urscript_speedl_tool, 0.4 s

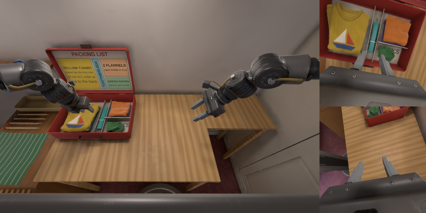R 158 463 326, -58 82 1, 1 0 100, 55. L -381 534 394, 0 96 28, 100 0 -1, 40. Base. Head 0 52. Camera 732, 0 79 62, 100 0 0

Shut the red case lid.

speedl(in_tool([0.040, 0.002, -0.056, 0.00, 0.00, 0.00]), a=5) # right
rq_move(128) # right
speedl(in_tool([0.019, -0.001, -0.066, 0.00, 0.00, 0.00]), a=5) # left
rq_move(162) # left
set_base([0.000, 0.000, 0.000])
set_head([0.00, 0.00])
